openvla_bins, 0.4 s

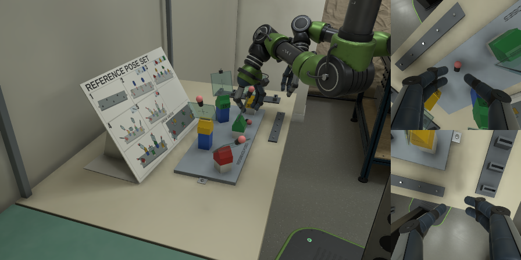R 359 -155 1284, -18 85 49, 1 -50 87, 33, tips 0 -26 145, 12 24 147, -12 25 146. L 189 -81 1159, 7 86 50, -88 29 -38, 29, tips 0 24 145, 12 -22 147, -12 -23 147. Base. Camera 550, 0 -88 -47

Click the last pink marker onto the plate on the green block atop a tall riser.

128 128 128 128 128 128 68 128 128 128 128 128 128 128 128 128 130 140 130 122 138 140 59 128 128 128 128 128 128 128 128 128 128 128 128
